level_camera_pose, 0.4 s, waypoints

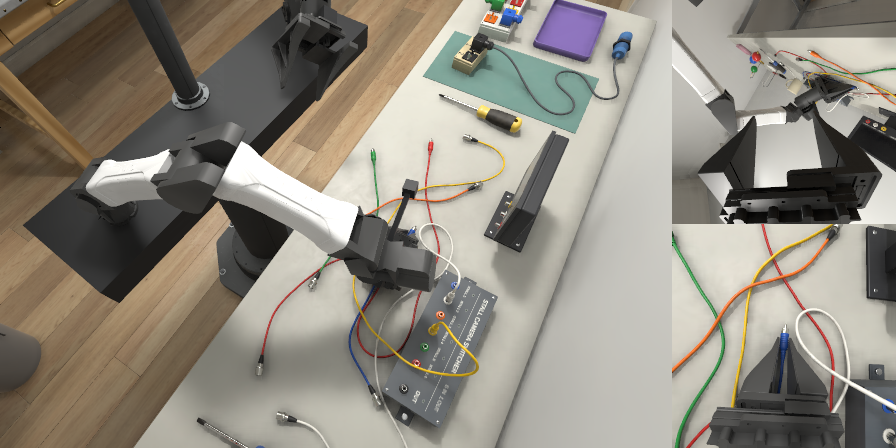R 115 696 340, 36 82 44, 84 -7 -55, 12. L -88 529 570, -2 31 -95, 78 60 18, 75. Camera 1511, -4 88 47, 100 4 0
R529674335536582544584493445012 L478632392498531405578560518075

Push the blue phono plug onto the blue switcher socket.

R529674335536582544583493445000
